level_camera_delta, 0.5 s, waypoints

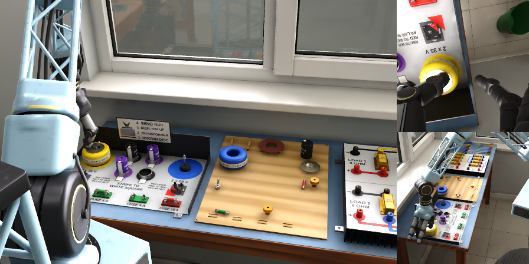R -411 770 1241, -5 100 2, -89 -5 45, 48, tips 0 -38 176, 30 125 157, 0 33 178, -30 123 158. Base. Camera 841, -2 52 85, 100 4 0

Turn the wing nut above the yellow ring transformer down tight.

R509500528500500500496t500505499i500501499m500500500r500502498 B500500500
